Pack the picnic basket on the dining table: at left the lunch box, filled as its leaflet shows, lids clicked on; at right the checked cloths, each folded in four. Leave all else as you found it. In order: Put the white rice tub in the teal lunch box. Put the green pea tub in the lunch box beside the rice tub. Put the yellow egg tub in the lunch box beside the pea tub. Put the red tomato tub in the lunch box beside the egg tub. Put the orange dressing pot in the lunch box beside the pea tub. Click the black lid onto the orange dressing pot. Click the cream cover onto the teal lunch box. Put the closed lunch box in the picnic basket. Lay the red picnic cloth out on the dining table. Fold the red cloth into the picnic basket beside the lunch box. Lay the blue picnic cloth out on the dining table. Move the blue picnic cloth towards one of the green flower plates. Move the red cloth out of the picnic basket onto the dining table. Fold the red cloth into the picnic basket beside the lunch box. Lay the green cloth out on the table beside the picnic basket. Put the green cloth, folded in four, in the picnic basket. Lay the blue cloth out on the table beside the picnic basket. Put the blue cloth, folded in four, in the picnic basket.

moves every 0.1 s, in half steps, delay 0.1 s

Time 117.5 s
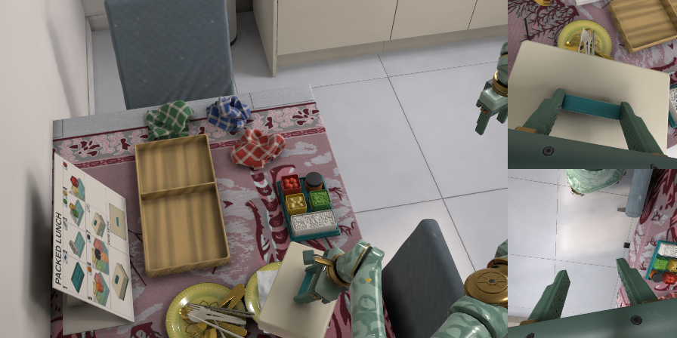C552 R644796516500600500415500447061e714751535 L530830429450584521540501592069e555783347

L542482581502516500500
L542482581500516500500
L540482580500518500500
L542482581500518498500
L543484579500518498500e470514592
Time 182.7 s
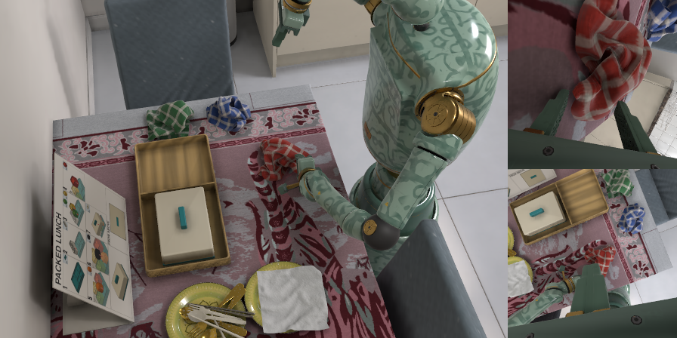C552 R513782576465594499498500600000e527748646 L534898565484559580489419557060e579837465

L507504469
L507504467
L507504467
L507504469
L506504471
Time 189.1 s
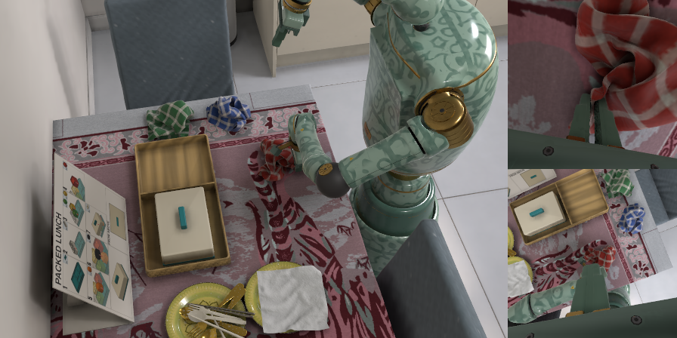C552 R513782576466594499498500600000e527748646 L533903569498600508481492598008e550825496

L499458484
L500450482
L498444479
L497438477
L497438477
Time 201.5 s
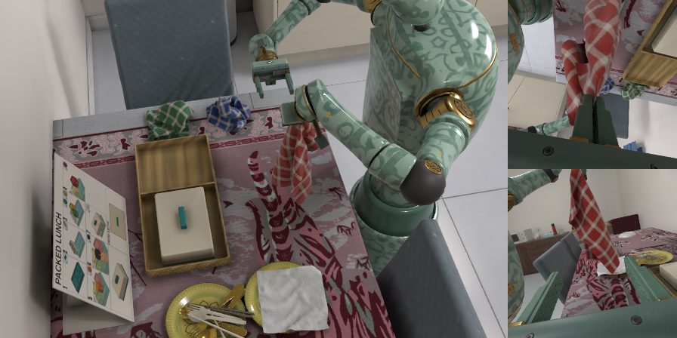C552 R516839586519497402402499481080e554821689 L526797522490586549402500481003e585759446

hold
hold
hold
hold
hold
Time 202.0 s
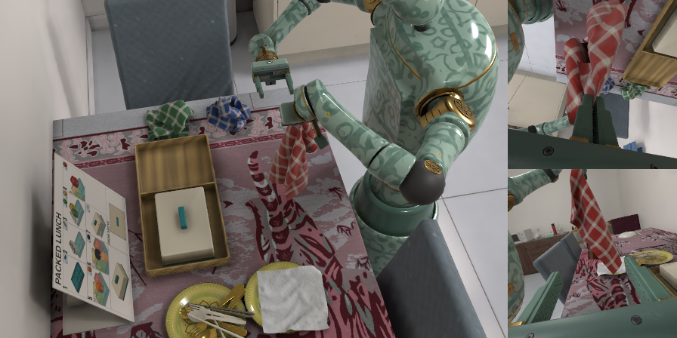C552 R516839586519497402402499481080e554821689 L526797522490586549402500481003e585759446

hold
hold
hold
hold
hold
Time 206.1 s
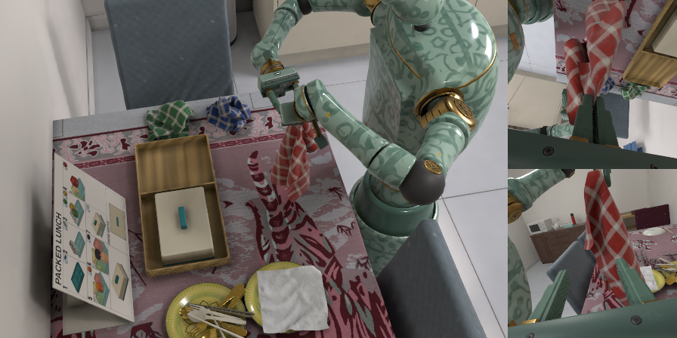C552 R527823555538504408407500462042e535820671 L526797522490587549402500481003e585759446

R521488451500486500500
R523490450500488502500
R522492456500492500500
R520494463500496500500
R517498467
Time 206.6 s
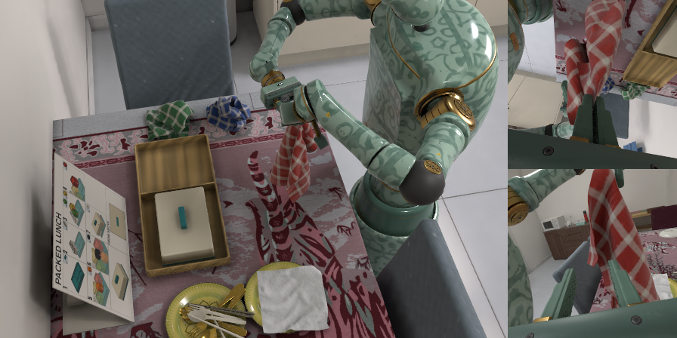C552 R532821543547503412412500453042e528821659 L526797522490587549402500481003e585759446

R517500469
R519498469
R516498475
R510498482
hold
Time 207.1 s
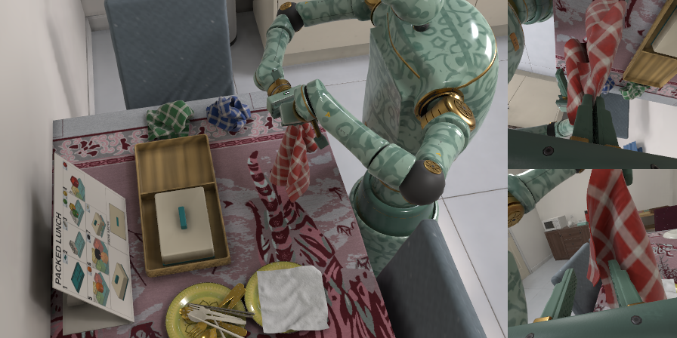C552 R536820535547503412412500453042e527822653 L526797522490586549402500481003e585759446

R502500498
hold
hold
hold
hold
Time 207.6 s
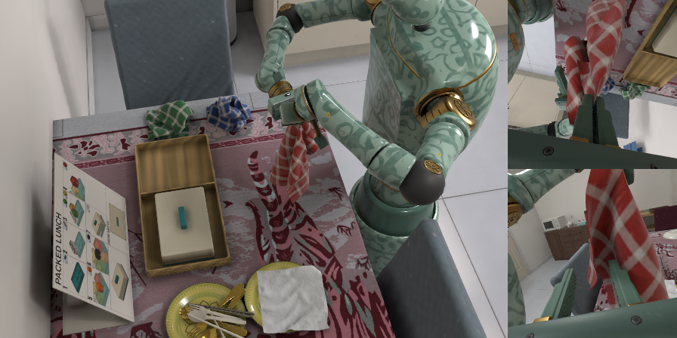C552 R536820534547503412412500453042e526822653 L526797522490586549402500481003e585759446

hold
hold
R502498500500500500460
R502498500500500500460
R500500500500500500470
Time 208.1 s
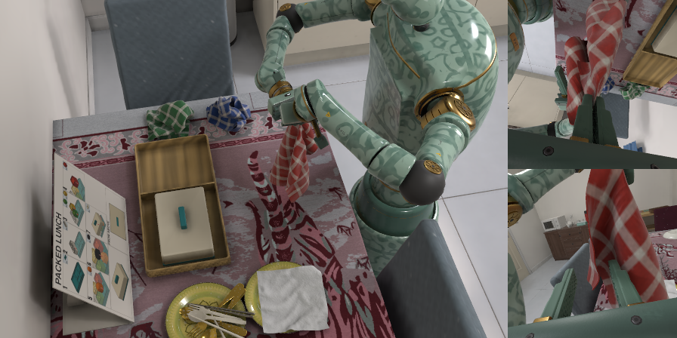C552 R536820534547503412412500453015e526822653 L526797522490586549402500481003e585759446

R500500500
hold
hold
hold
hold
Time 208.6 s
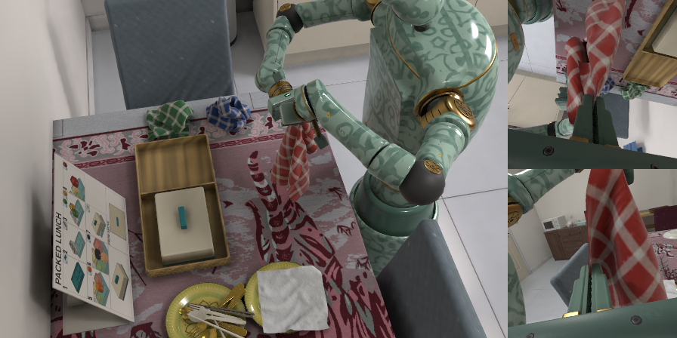C552 R536820534547503412412500453002e526822653 L526797522490586549402500481003e585759446

hold
hold
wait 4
R499498506503502503500 L502502502
R496498511507504506500 L503506503
R494498517512506509500 L503508505
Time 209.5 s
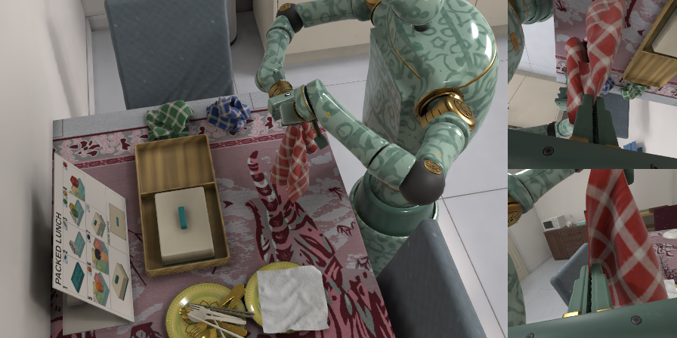C552 R536820535546506411411500454002e526820655 L526798522490586549402500481003e585759446

R493498523516508512500 L503510507502500500500
R490498529519510514500e488430536 L502514509504500501500
R487498534523512515500 L504516511504498501500
R484498536527514518500 L504516511504498501500
R484498537527514518500 L504516511504500501500
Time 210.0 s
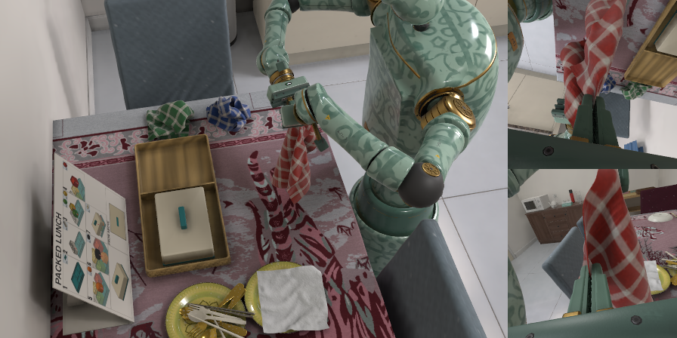C552 R533820542536526410408497462002e524802664 L527801524490585551402500480003e585761445

R484496537527514518500 L504518511504500501500
R486496536527512518500 L504518511504500501500
R486494536528512514500 L504518509504500501500
R487494534529510510500 L504516511504500501500
R485492534531510509500 L504516511504498501500
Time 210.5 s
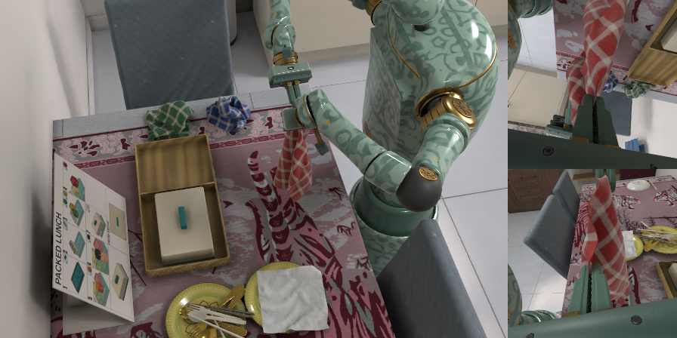C552 R529819552520551417405491472002e525780669 L528806527489583554402500481003e584764444

R485492532531508507500 L504516511504498501500
R487490532534508505500 L504516511506500501500
R489488530534506503500 L505516513506500501500
R490488529535506501500 L503516513504500501500
R490488529533506501500 L504516511504500501500
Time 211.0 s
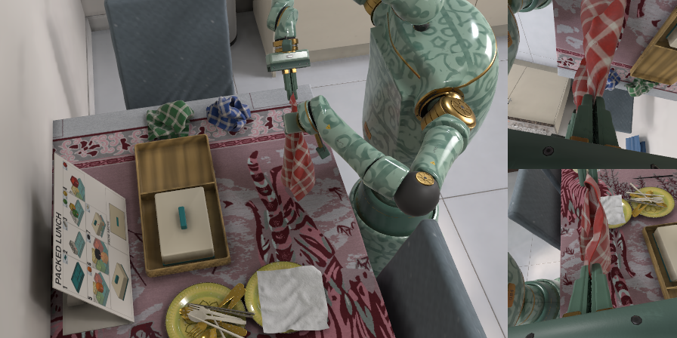C552 R525817561512574434403495476002e528764667 L528811530488581558402500480003e583767444

R490490527529506500500e508452479 L504514511504500501500
R492490521524504501500 L504512509504500501500
R495492515518502502500 L503508507
R498494512514502501500 L501506504502498500500
R498496508
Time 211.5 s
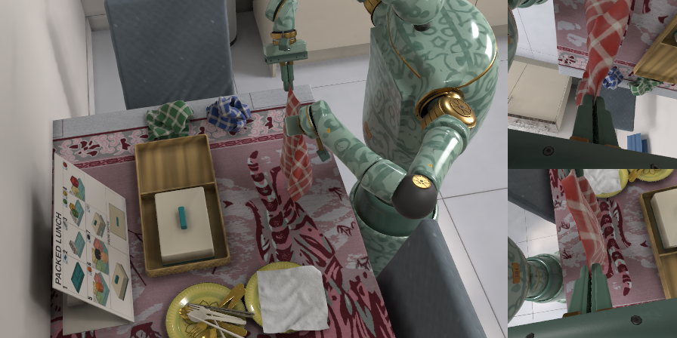C552 R522815566510587452402499479002e529755663 L529814532488579560402500481003e582769444

hold
L502498500
hold
hold
hold
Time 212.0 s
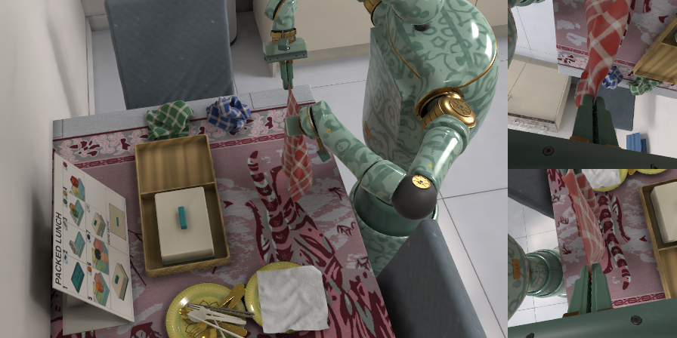C552 R522814567509588454402500480002e529755663 L529815533488579560402500480003e583769443

hold
hold
hold
hold
hold
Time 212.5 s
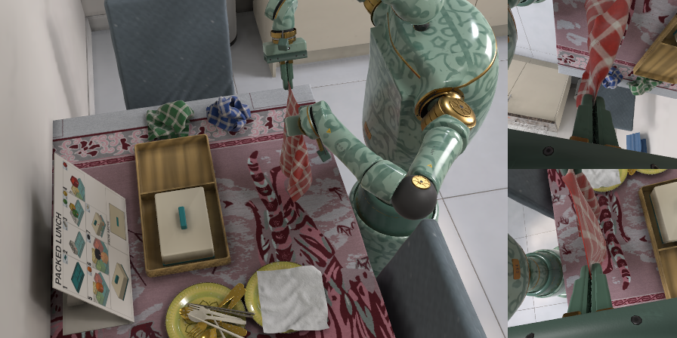C552 R522814567509588454402500480002e529755663 L529815533488579560402500480003e583769443

hold
hold
hold
hold
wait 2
R506504501 L506504501
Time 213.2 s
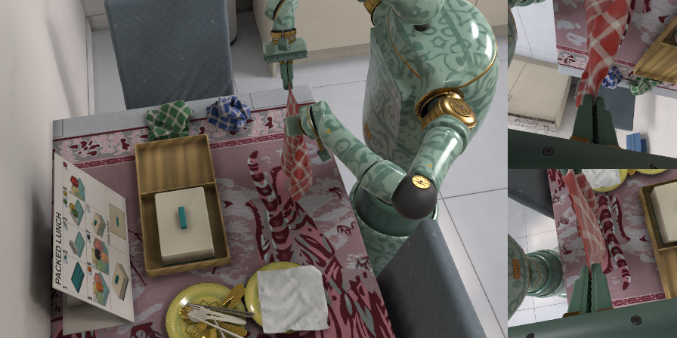C552 R522814567509588454402500480002e529755663 L529815533488579560402500480003e583769443

R514508503 L514510503
R521514507 L522518503
R527518508 L528524504
R533524509500502500500 L534530505
R539528510 L540534506
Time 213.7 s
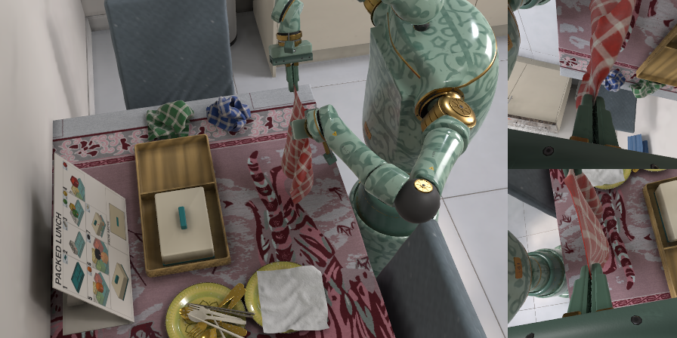C552 R528819568509588454402500480002e530756665 L535820533488579560402500480003e585771442

R539528510 L540536506500502500500
R534530511 L534538505
R525532509502500498500 L526540503e508510493
R515534505 L516540501e500508498
R502536502 L502538498e494508499
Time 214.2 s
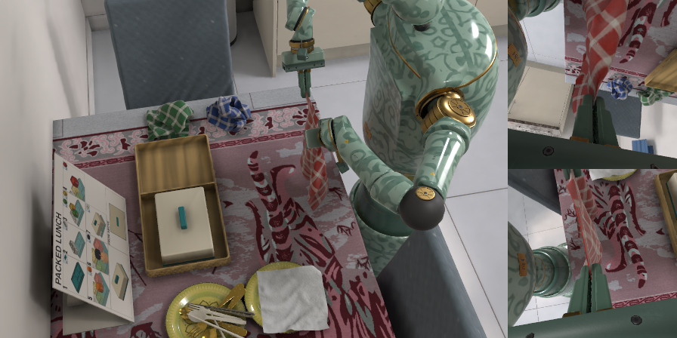C552 R536827570510588454402500480002e529758665 L543831535488579560402500481003e587775440

R490538500 L493538494
R478538497 L481540492
R470538496e488514489 L473540492
R462540494 L467538491
R460540494 L463538490
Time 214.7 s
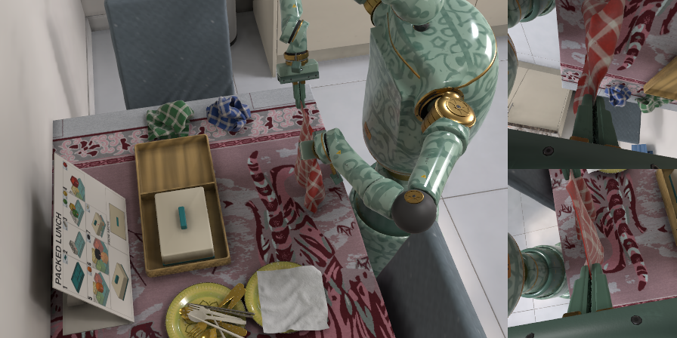C552 R530838569510588454402501480002e525763662 L538841534489579561402500481003e583779441

R458540493500502502500 L461538490
R457538493 L462538488
R457538493 L462538488
R457540493 L460538487
R455542492 L457540489
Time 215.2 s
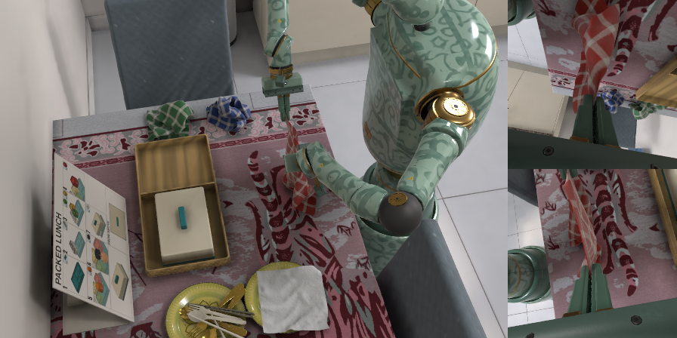C552 R519849567510588454402500480002e522771658 L528852532489579561402500481003e577785444

R455542492 L457540489
R453542492 L458540487
R453540492 L458540487
R453540492 L455542489
R450542494 L456542487
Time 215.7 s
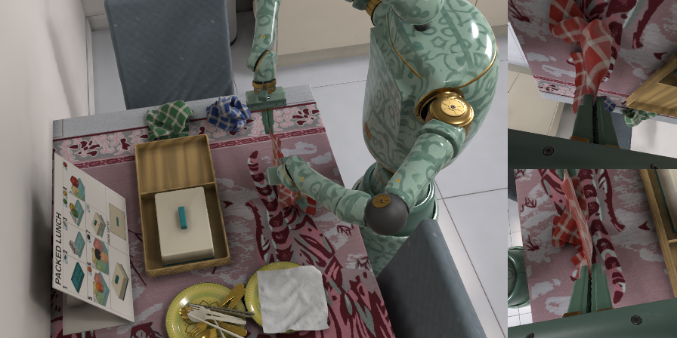C552 R507861565510588454402500480002e518780653 L516863529489579561402500481003e571792448

R452542494 L458540487
R455540492 L460540487
R457540493 L460540487
R456540495 L458540487
R456538495 L460538487
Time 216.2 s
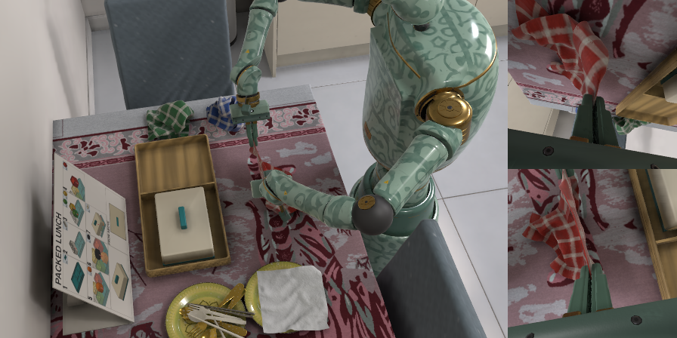C552 R496872562510588454402500480002e516790647 L505874527489579561402500481003e565801454

R456538495500502500500 L462538488
R458538495 L462538488498498500500
R458538495 L462538488
R462534496 L466532489
R468528497 L470526489
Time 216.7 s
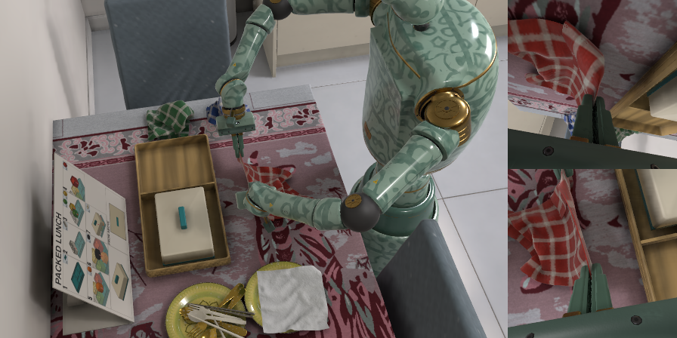C552 R485883560510588454402501480002e516800639 L495885525489579561402501481003e560809462

R476520499 L477520491
R482512500 L485514493
R489506502 L493506494
hold
hold
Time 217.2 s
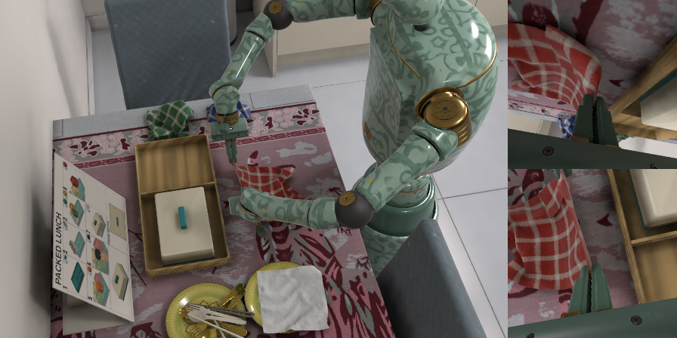C552 R482886559509588454402500481002e517804635 L492888525489579561402500481003e558812465

hold
hold
L500498500
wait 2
L500498498
L500498498500500500528
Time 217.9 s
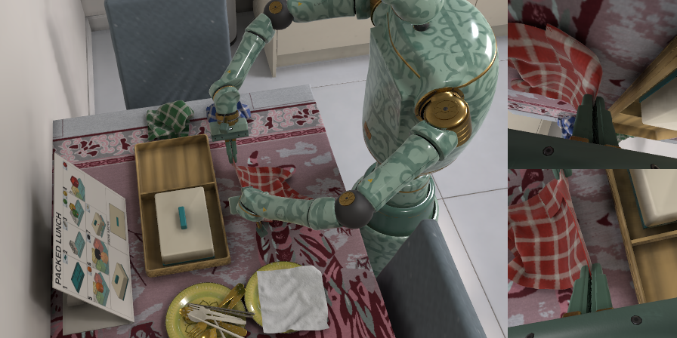C552 R482886560509588454402500481002e517804635 L492888525488579560402500481003e558812465

L499498496
R498494500 L499496494500500500526
R502488500 L502490490502498502500
R507480504 L503482486503498503509
R511468506 L508472481508500502500
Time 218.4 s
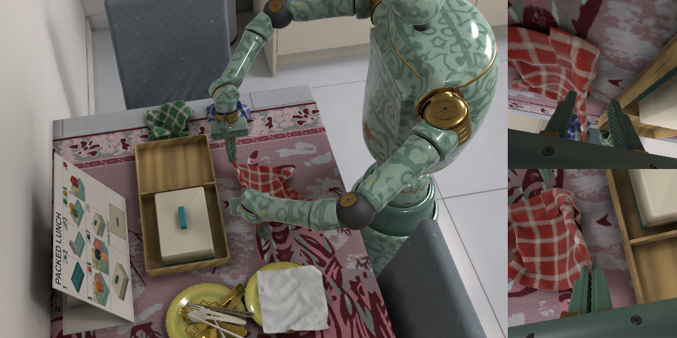C552 R482884560509589454402500481002e516802637 L492886523487578561402500480050e560812463

R514456509498498500500 L511462476510500502500
R517444514 L516456471514500503500
R523432517500500500500 L521450468518500504504
R528426520 L529450471520500504500
R530424521 L534452476520502504500
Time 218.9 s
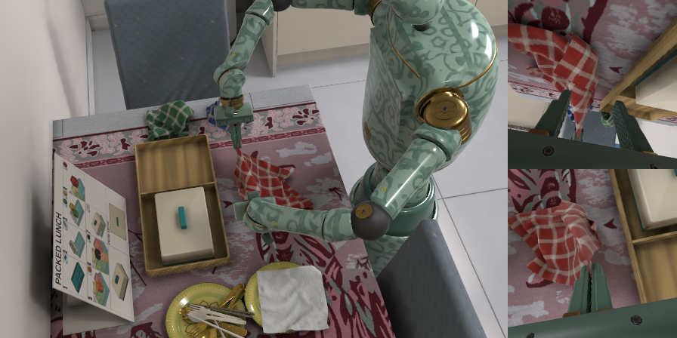C552 R488867564508588454402499481002e516790646 L498873515485568572402499480054e569809453

R532424521 L538456484520502504500
R532422521 L540456486522500505504
R535422520 L543458489522500505500e557516473
R537420520 L543460489522502505500e558522478
R535420520 L544460487523502505500e555518481
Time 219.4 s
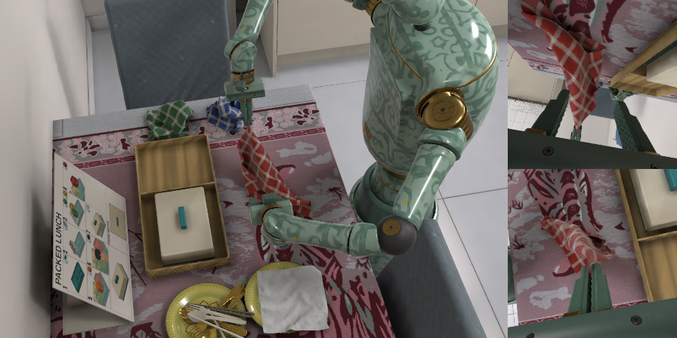C552 R496848569508588454402499481002e520777657 L507863511483554583402499480058e583811445

R535422520 L541460488523500505504e553514483
R533422519 L541460490522500505500e550514486
R533424519 L538464494522502505500e545514489
R529422516 L534466495522502505500e540516494
R528424514 L531468500524500503504e537520498
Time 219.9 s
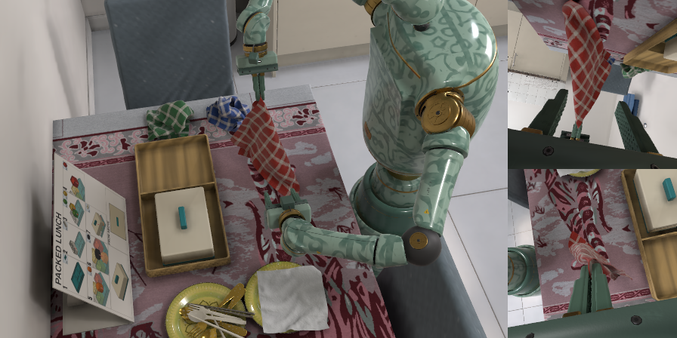C552 R504828574508588454402499481002e526766666 L517853508481536592402499480062e596815441

R524424511 L527470506524500503500e534530505
R522424511 L523472509522502505500e532544513
R520424510 L521474508522502505500e528552520
R521426508 L520476510522502505504e528554524
R521426508500498500500 L518476510522500505500e527554528
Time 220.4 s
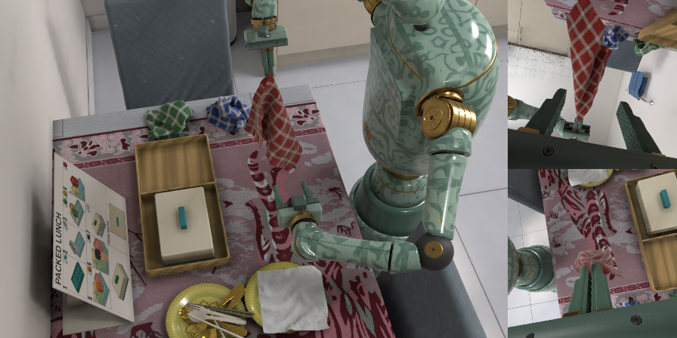C552 R510808577509588454402500481002e532757670 L523845510481516597402500480070e605825444

R521426508 L518476510522500505500e524554530
R517434508 L516478510520500504500e520550531
R515444507 L514482509518502504500e516542530
R511458506 L511486506514502503500e511530525
R509470504 L509490504510500502500e508522518
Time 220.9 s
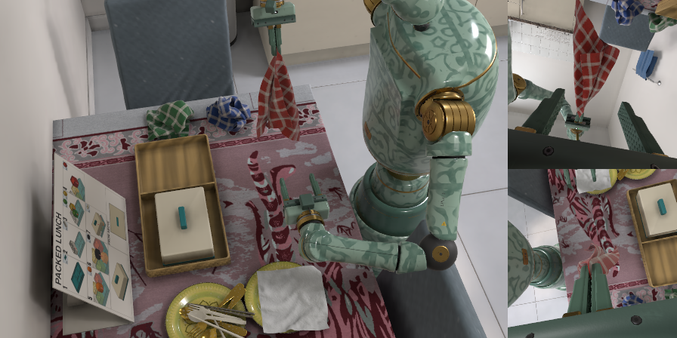C552 R514792579509588454402499480002e536751671 L527840511480499598402500480070e610837452

R506482501 Le506514511
R502492500
hold
hold
hold
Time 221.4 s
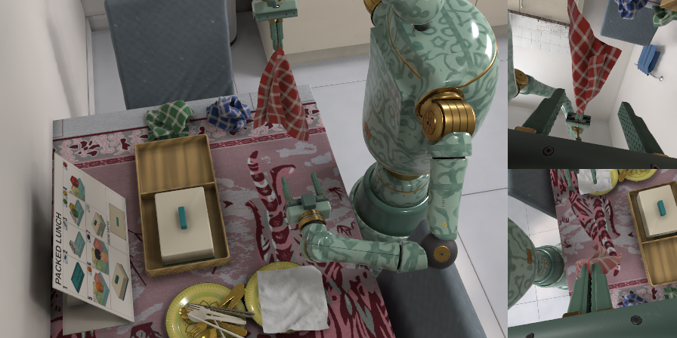C552 R515789579509588454402500480002e537750671 L528840512480497598402500480070e611839453

hold
hold
hold
hold
hold
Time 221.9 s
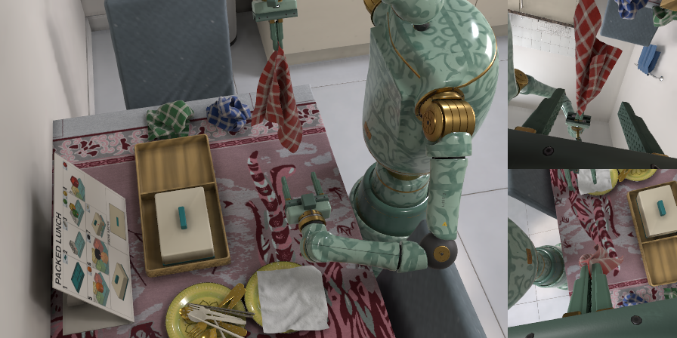C552 R515789579509588454402500480002e537750671 L528840512480497598402500480070e611839453

hold
hold
hold
hold
hold
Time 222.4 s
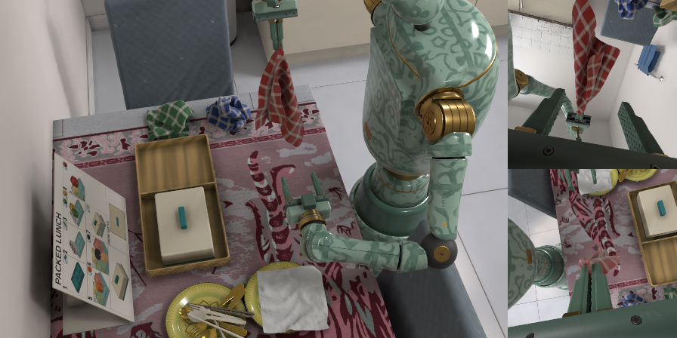C552 R515789579509588454402500480002e537750671 L528840512480497598402500480070e611839453

hold
hold
hold
hold
hold
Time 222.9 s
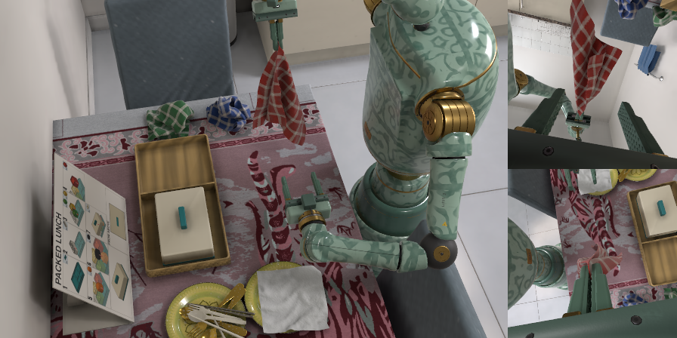C552 R515789579509588454402500480002e537750671 L528840512480497598402500480070e611839453

hold
hold
hold
hold
hold
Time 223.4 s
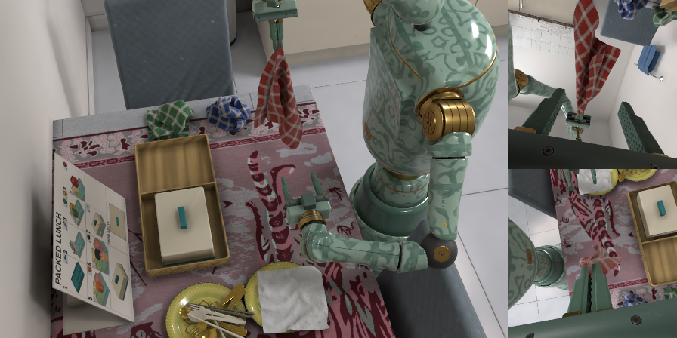C552 R515789579509588454402500480002e537750671 L528840512480497598402500480070e611839453

hold
hold
hold
hold
hold
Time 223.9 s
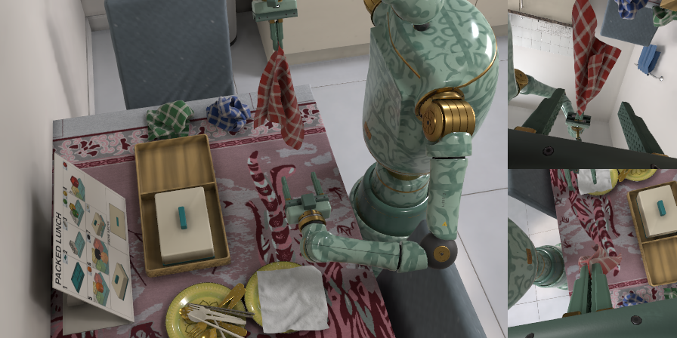C552 R515789579509588454402500480002e537750671 L528840512480497598402500480070e611839453

hold
hold
hold
hold
hold
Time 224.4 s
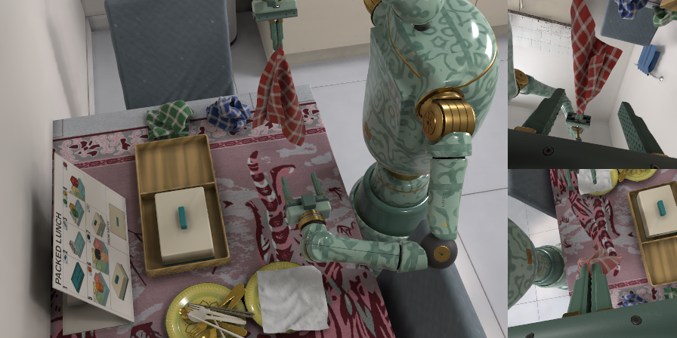C552 R515789579509588454402500480002e537750671 L528840512480497598402500480070e611839453

hold
hold
hold
hold
hold
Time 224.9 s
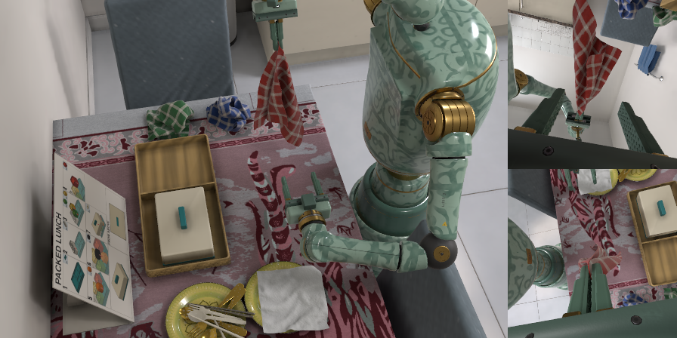C552 R515789579509588454402500480002e537750671 L528840512480497598402500480070e611839453

hold
hold
hold
hold
hold
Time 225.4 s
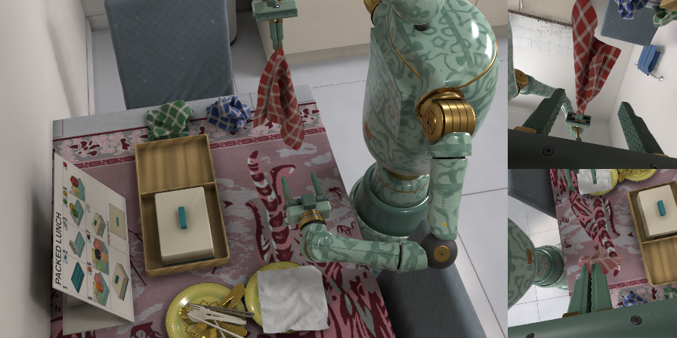C552 R515789579509588454402500480002e537750671 L528840512480497598402500480070e611839453

hold
hold
hold
hold
hold
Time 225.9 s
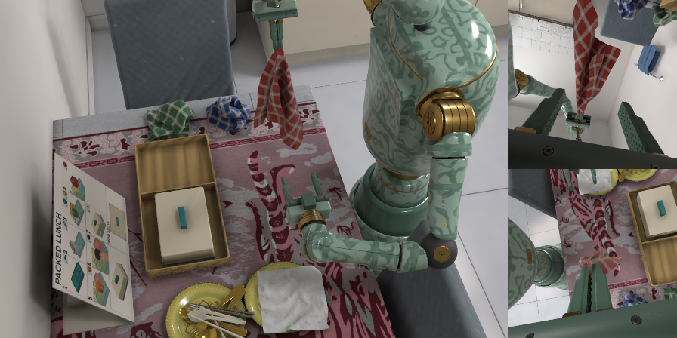C552 R515789579509588454402500480002e537750671 L528840512480497598402500480070e611839453

hold
hold
hold
hold
hold
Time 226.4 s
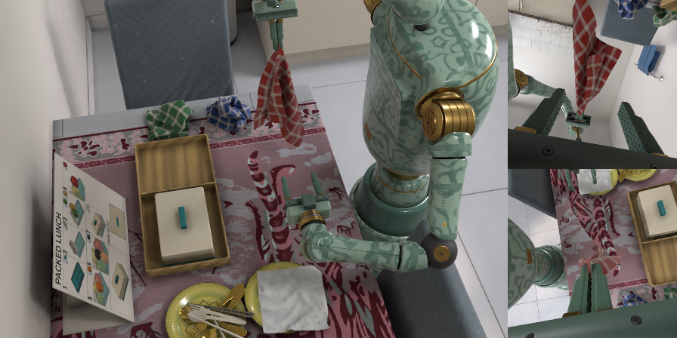C552 R515789579509588454402500480002e537750671 L528840512480497598402500480070e611839453

hold
hold
hold
hold
hold
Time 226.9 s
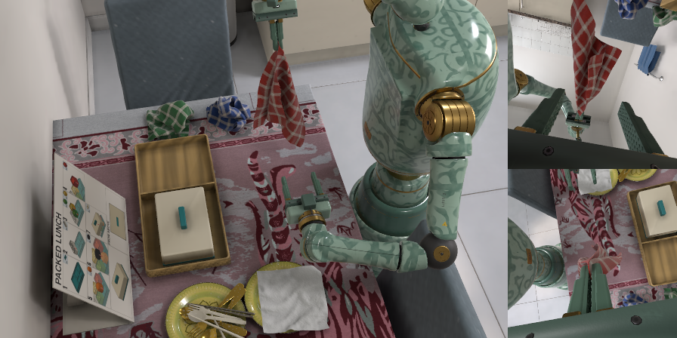C552 R515789579509588454402500480002e537750671 L528840512480497598402500480070e611839453

hold
hold
hold
hold
hold
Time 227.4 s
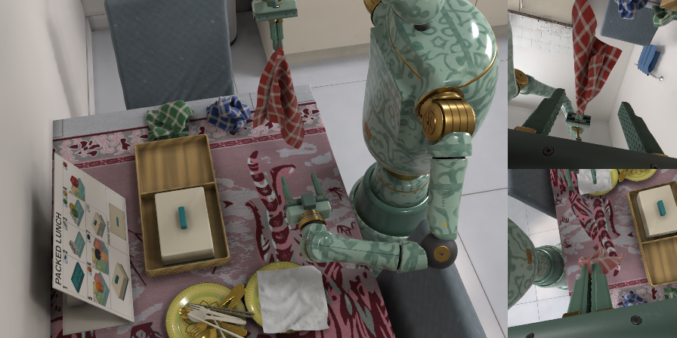C552 R515789579509588454402500480002e537750671 L528840512480497598402500480070e611839453

hold
hold
hold
hold
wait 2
R502498500500504500500 L499498504
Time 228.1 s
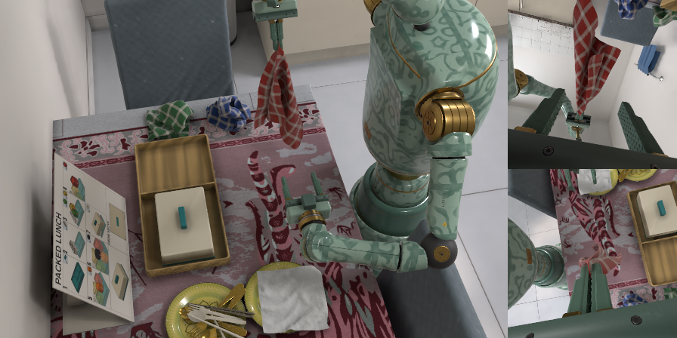C552 R515789579509588454402500480002e537750671 L528840512480497598402500480070e611839453

R502498500500506500500 L496498507e498512510
R500500500500510500500 L496500511500498500500e496518518
R500500500500514500500 L493500515500498500497e498518518
R502498500500518500500 L490500518500496500500
R502500500500520500500 L487500522500496500500
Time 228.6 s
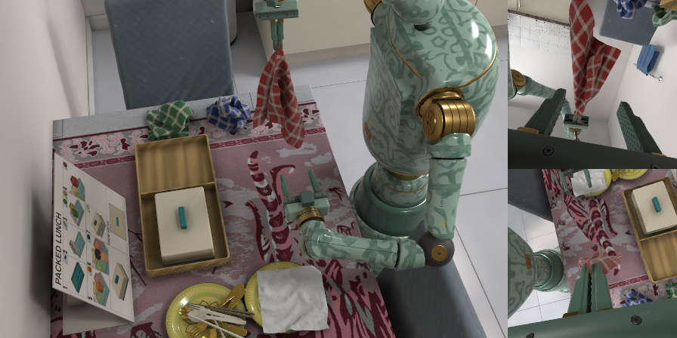C552 R515789579504588453400500491002e538750672 L526840515479497598402500479067e610842457

R500500500500524500500 L486500526500496500500
R500500500500528500500e513486505 L484500529500496500500
R502498500500530500500 L484502529498494500500
R502498500500530500500 L484502527498494500497
R502500500500528500500 L484502529500494500500
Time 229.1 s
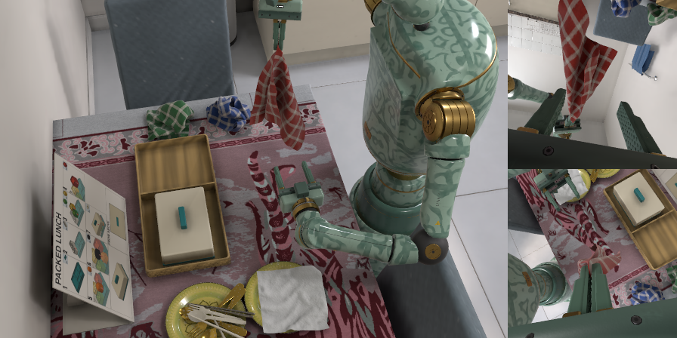C552 R515789579492588454401500516002e541747673 L522840522475498597403500474064e608845460

R500500500500528500500 L482500529500494500500
R500500500500528500500 L482500529
R500498500500528500500 L484502529498496500500
R502498500500530500500 L484502529498494500500
R502500500500530500500 L484500529500494500497
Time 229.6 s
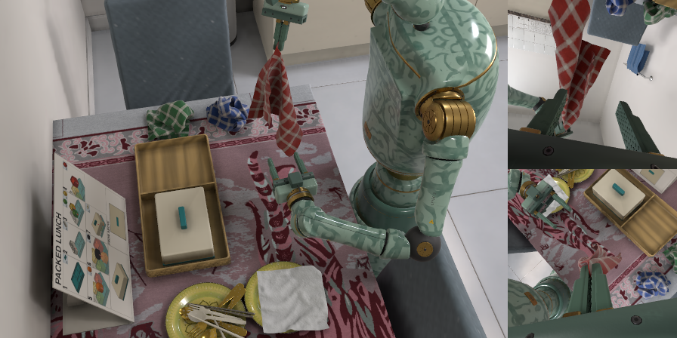C552 R515789579480588457409500542002e543744673 L517841530470498595405500470064e604848464

R500500500500528500500 L484502529500494500500
R500500500500528500500e513478488 L483502531498494500500
R502498500500530500500 L484502529498494500500
R502498500500530500500 L484502529500494500500
R500498500500528500500 L484500527500494500500e489512522
